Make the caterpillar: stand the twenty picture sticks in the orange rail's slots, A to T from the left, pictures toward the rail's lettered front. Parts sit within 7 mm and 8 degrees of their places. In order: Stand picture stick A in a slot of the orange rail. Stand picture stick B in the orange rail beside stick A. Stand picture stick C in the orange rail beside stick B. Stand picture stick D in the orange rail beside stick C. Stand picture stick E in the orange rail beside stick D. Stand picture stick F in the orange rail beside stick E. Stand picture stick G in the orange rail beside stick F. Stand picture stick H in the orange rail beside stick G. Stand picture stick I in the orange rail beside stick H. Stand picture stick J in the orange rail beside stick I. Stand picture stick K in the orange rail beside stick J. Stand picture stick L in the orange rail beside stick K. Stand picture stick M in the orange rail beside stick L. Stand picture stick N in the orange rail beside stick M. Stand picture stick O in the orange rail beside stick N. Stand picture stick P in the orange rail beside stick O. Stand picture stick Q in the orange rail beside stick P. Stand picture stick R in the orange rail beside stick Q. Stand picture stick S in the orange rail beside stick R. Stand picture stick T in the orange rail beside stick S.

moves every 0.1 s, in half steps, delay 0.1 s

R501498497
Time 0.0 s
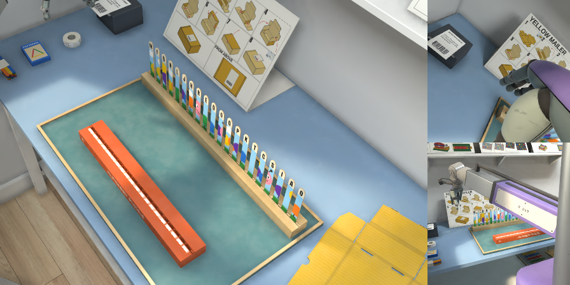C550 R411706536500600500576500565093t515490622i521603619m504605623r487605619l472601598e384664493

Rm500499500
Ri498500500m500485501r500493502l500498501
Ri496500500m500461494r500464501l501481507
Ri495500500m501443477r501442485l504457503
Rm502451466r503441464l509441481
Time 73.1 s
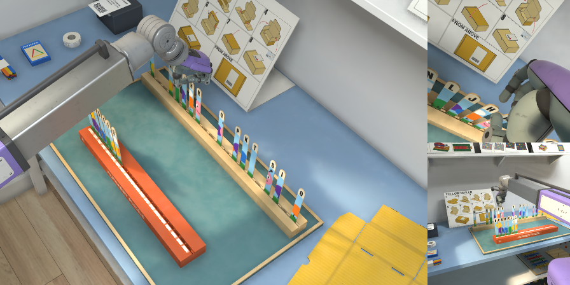C550 R494729493493600498585507553004t517531604i518564605m506536587r492531578l482532570e458681458

hold
hold
R500516500t500503500i500497500
R503534501t500505500i501495499
R502536499
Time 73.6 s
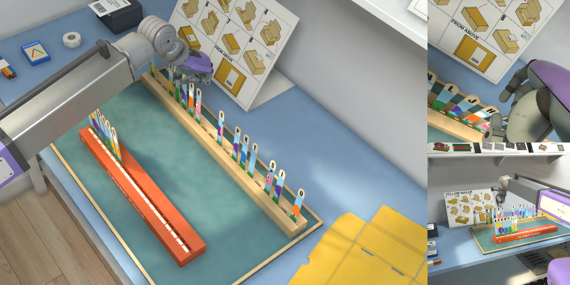C550 R494730493494600498585506553003t517532604i518564605m506536587r492531578l482532570e458682458

R501520497i501495499
Rt500502500i500496499
R499500498t500502500i500496499
Rt500503500i501496499
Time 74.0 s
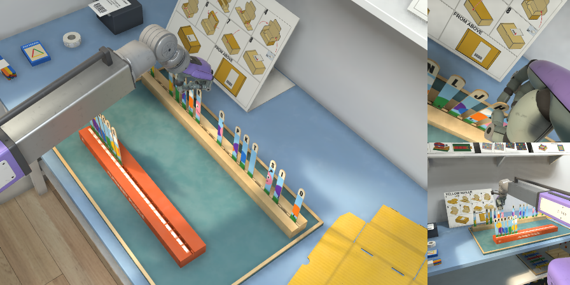C550 R494736494494600498585506553000t517536604i519557604m506536587r492531578l482532570e458687459

Rt500503500i501496499
Rt500503500
Rt500500499i499500500
Rt501505496i501495497m500499498r500500498l501500499
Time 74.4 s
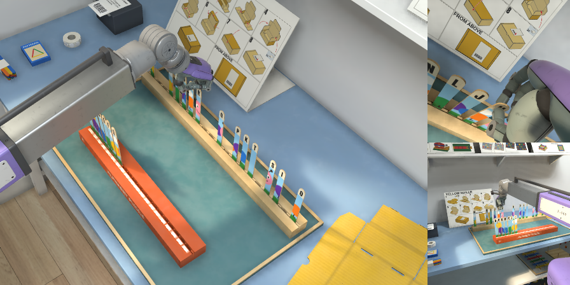C550 R494736494494600498585506553000t517539605i520554603m506536587r492531578l482532570e458687459

Rt502511492i502489492m500498496r500499496l501499496
Rt502515489i503486488m500498496r500499496l502499496
R499488498i502487490m500498496r500499496l502499496
R498474496t503516490i503486490m500498496r500499496l501499496
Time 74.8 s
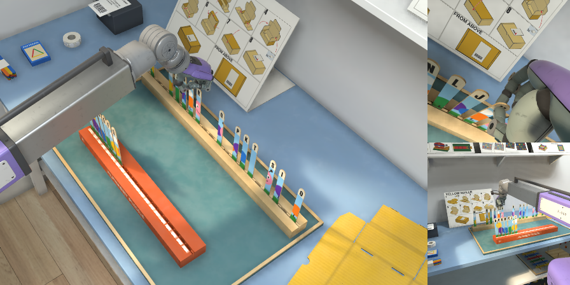C550 R494736494494600498585506553000t518540603i520552601m506534584r492530575l483532567e458687459

R498458496m500499496r500499496l501499496
R498446494m500499496r500499496l501499496
R485444485i503487489m500499496r500499496l501500496
R463454466t503516489m500499496r500499496
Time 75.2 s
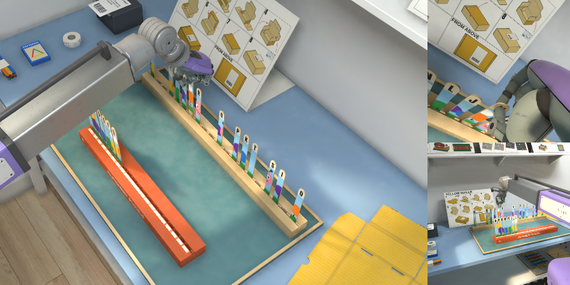C550 R494730494494600498585506553000t517541603i520551602m507533579r492529571l484530562e458681458

R442472442499500498500m500499496r500499496l500500498
R431486421497500497500m500499496r500500496l500500498
R427498407
R430502400495500498500m500500498r500500497l500501499
